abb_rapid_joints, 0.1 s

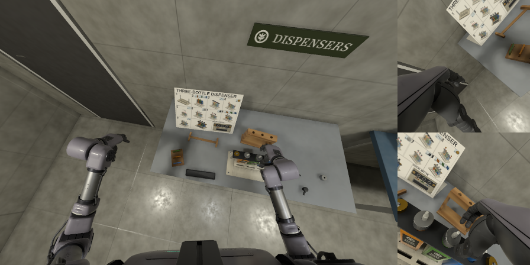R joints -23 21 119 3 -61 28, 364 -373 161, 0 0 -100, 97 -25 0, 44, tips 13 16 124, 23 75 125, 5 76 125, -11 40 66, -27 38 59. L joints -6 35 122 29 -89 -2, 395 404 240, -22 22 -95, -92 26 28, 96, tips 15 12 123, 26 -105 124, 5 -106 125, -16 -106 122, -40 -102 103. Torso joints 729. Base. Camera 216 -2 917, 36 -1 -93, -3 -100 0
T_ROB_R: MoveAbsJ [-23.1,20.9,118.9,2.8,-60.7,28.0], vmax, fine, tool0;
T_ROB_R: g_MoveTo 44.4;
T_ROB_R: Set_thumb [12.7,16.1,124.2];
T_ROB_R: Set_index [23.0,75.3,125.5];
T_ROB_R: Set_middle [5.0,75.8,125.5];
T_ROB_R: Set_ring [-11.3,40.2,65.6];
T_ROB_R: Set_little [-27.1,37.8,59.2];
T_ROB_L: MoveAbsJ [-6.4,35.1,121.6,29.2,-88.5,-2.5], vmax, fine, tool0;
T_ROB_L: g_MoveTo 96.0;
T_ROB_L: Set_thumb [15.0,12.0,123.1];
T_ROB_L: Set_index [25.9,-105.4,124.4];
T_ROB_L: Set_middle [5.0,-106.2,125.3];
T_ROB_L: Set_ring [-16.1,-106.4,121.7];
T_ROB_L: Set_little [-39.7,-102.0,103.2];
Set_torso [729.4];
Set_base [0.0,0.0,0.0];

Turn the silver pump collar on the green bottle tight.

T_ROB_R: MoveAbsJ [-20.0,12.1,119.0,-1.9,-63.6,22.5], vmax, fine, tool0;
T_ROB_R: g_MoveTo 44.2;
T_ROB_R: Set_thumb [15.2,17.8,124.3];
T_ROB_R: Set_index [23.1,76.0,125.5];
T_ROB_R: Set_middle [5.0,75.7,125.5];
T_ROB_R: Set_ring [-11.4,40.2,65.7];
T_ROB_R: Set_little [-27.4,37.7,59.2];
T_ROB_L: MoveAbsJ [-6.2,35.1,121.5,29.3,-88.5,-2.5], vmax, fine, tool0;
Set_base [-0.2,-0.1,0.0];
